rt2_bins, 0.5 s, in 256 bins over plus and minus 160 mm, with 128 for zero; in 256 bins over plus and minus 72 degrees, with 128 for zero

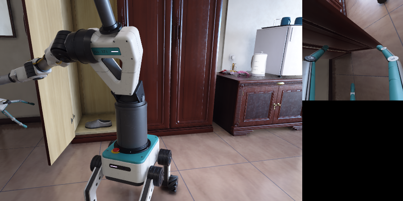R -36 -819 451, -72 13 -68, 63 -26 -73, 175, tips 0 -96 199, 83 48 200, -83 48 200. Base. Camera 862 397 906, -91 -31 -27, -32 95 0

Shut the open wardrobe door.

0 98 207 127 128 129 131 0 128 128 128 128 128 128 128 128 128 128 128 128
